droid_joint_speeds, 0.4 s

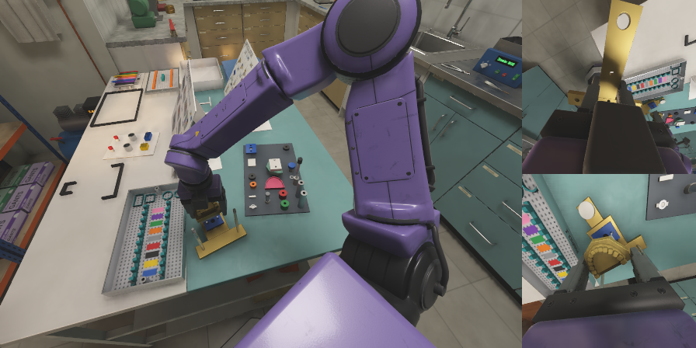R joints 147 18 31 117 122 57 69, 430 -131 110, 0 0 -100, -55 -83 0, 74. L joints 155 -15 -28 83 54 -98 35, 521 319 316, 0 0 -100, 51 -86 0, 34. Torso joints 737. Base. Head -40 49. Camera 111 -50 601, 51 -42 -75, -64 -77 0

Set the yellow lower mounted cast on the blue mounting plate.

[-0.24, -0.06, -0.09, -0.06, -0.09, -0.24, 0.12, 0.28, 0.00, 0.00, 0.00, 0.00, 0.00, 0.00, 0.00, 0.73, 0.000, 0.000, 0.000, 0.000, 0.00, 0.00]
